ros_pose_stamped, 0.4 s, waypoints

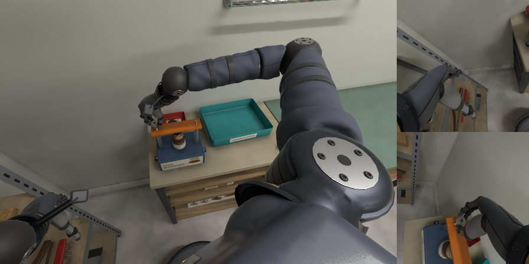R 518 -221 238, 0 0 -100, 94 34 0, 20, tips 15 30 124, 23 64 125, 6 65 125, -10 43 56, -22 42 51. L 420 120 201, 0 0 -100, -100 0 0, 96, tips 15 12 123, 21 -106 124, 4 -106 125, -13 -107 122, -28 -104 102. Base. Head -43 50. Camera 106 -53 684, 47 -44 -77, -68 -73 0
right_pose: {position: {x: 0.5176, y: -0.2207, z: 0.2377}, orientation: {x: 0.575, y: 0.818, z: -0.001, w: 0.002}}
right_gripper: {position: 0.0198}
right_thumb: {thumb_x: 0.0147, thumb_y: 0.0298, thumb_z: 0.1238}
right_index: {index_x: 0.0233, index_y: 0.0643, index_z: 0.1250}
right_middle: {middle_x: 0.0055, middle_y: 0.0649, middle_z: 0.1248}
right_ring: {ring_x: -0.0099, ring_y: 0.0427, ring_z: 0.0556}
right_little: {little_x: -0.0220, little_y: 0.0420, little_z: 0.0507}
left_pose: {position: {x: 0.4203, y: 0.1196, z: 0.2014}, orientation: {x: -0.707, y: 0.707, z: 0.000, w: 0.002}}
left_gripper: {position: 0.0960}
left_thumb: {thumb_x: 0.0151, thumb_y: 0.0120, thumb_z: 0.1231}
left_index: {index_x: 0.0211, index_y: -0.1057, index_z: 0.1242}
left_middle: {middle_x: 0.0040, middle_y: -0.1062, middle_z: 0.1253}
left_ring: {ring_x: -0.0125, ring_y: -0.1069, ring_z: 0.1215}
left_little: {little_x: -0.0281, little_y: -0.1044, little_z: 0.1022}
base: {forward: 0.0000, left: 0.0000, turn_left: 0.000}
head: {pan: -0.750, tilt: 0.876}

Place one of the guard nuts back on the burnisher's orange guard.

right_pose: {position: {x: 0.5162, y: -0.2201, z: 0.2366}, orientation: {x: 0.575, y: 0.818, z: 0.000, w: 0.003}}
right_gripper: {position: 0.0048}
right_thumb: {thumb_x: 0.0159, thumb_y: 0.0450, thumb_z: 0.1190}
right_index: {index_x: 0.0218, index_y: 0.0558, index_z: 0.1223}
right_middle: {middle_x: 0.0056, middle_y: 0.0581, middle_z: 0.1224}
right_ring: {ring_x: -0.0100, ring_y: 0.0429, ring_z: 0.0552}
right_little: {little_x: -0.0217, little_y: 0.0420, little_z: 0.0507}
left_pose: {position: {x: 0.4205, y: 0.1199, z: 0.2011}, orientation: {x: -0.707, y: 0.707, z: 0.000, w: 0.001}}
